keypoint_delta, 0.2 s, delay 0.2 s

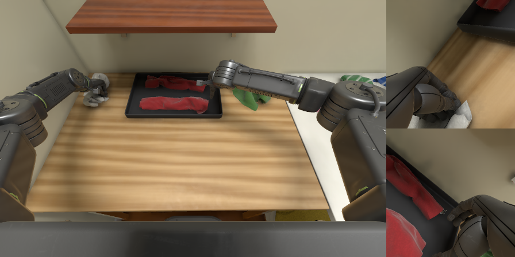R 74 490 508, -8 99 10, 0 -10 100, 54, tips 12 6 105, 18 73 105, 3 72 105, -11 73 102, -24 75 92. L -420 573 551, -7 100 1, -16 0 -99, 0, tips 12 -43 104, 18 -42 105, 4 -42 106, -11 -38 102, -23 -40 92. Base. Head 0 57. Camera 1436, 0 84 54, 100 0 0

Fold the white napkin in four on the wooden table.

R500500500499501496499500505t500500500i500500500m500500500r500500500l500500500 L492481497516501497514500506t501511501i499495500m499495500r500492500l500491500 B500500500
